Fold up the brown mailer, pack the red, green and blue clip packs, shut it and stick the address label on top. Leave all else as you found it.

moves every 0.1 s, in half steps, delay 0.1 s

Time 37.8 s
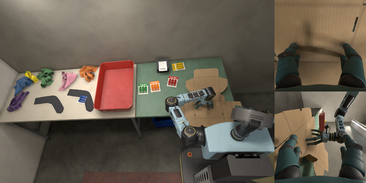C558 R641819371404507528493400502112t519434631i519566631m481566631r481434631e715784289 L594842408500600500400500505112t519566631i519434631m481434631r481567631e521777381

R493546364505542513500e337530317
R484556374506544515500e300524338 L497520497r500498500
R481548404503536512500e322520390
Re384518446 Lm500501501
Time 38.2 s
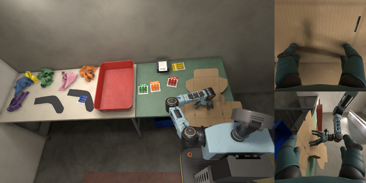C558 R640825354412500548500400500112t519434631i519566631m481566631r481434631e686786260 L594842408500600500400500505112t519567631i519433631m481433631r481567630e521777381

R490516476 Lt500499501
Li500501501r500498501
R499504498501500502500 Li500502501
Lm500502501r500497502
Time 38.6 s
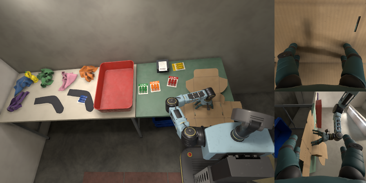C558 R639827351414499551501400500112t519434631i519566631m481566631r481434631e678787257 L594842408500600500400500505112t519567631i519433631m481433631r481567630e521777381

hold
Lr500496502
R492506501
R473518507 Lt499498501
R449528517501500502500
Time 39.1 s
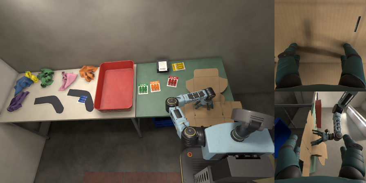C558 R638827352414498551502400499112t519434631i519566631m481566631r481434631e678788257 L594842408500600500400500505112t519567631i519434631m481434631r481567631e522777381

R424532532 Lr500495502
R417526541e497562540
R430512540 Lt500498501m500502501
R453492533499498498500
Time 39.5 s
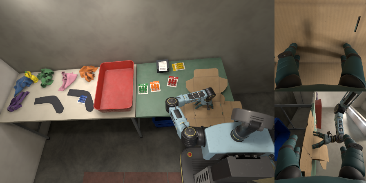C558 R627831356414497551503400498112t519434631i519566631m481566631r481434631e675795261 L594842408500600500400500505112t518567631i519433631m481433631r481567631e522777381

R473466524498498496500 Lm500503501r500495502
R487444521497496493500r500501500 Li500502501
R491434525497494493500 Lr500494502
R492434534496492491500r500505502 Lt500497501
